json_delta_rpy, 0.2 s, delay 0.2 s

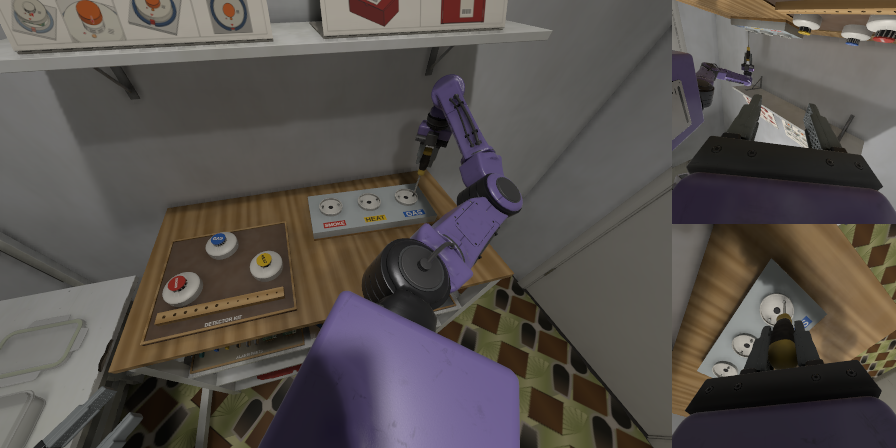R 123 -798 211, 0 0 -100, -100 1 0, 30. L 396 80 194, 0 -100 -6, 100 0 -1, 60. Base. Head -62 49. Camera 86 -70 647, 30 -58 -76, -89 -46 0

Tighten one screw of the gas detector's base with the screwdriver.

{"right": {"position": {"x": 0.4, "y": -0.1, "z": -2.9}, "rotation": {"roll": -0.3, "pitch": 0.3, "yaw": 0.9}, "grip": 0.22}}
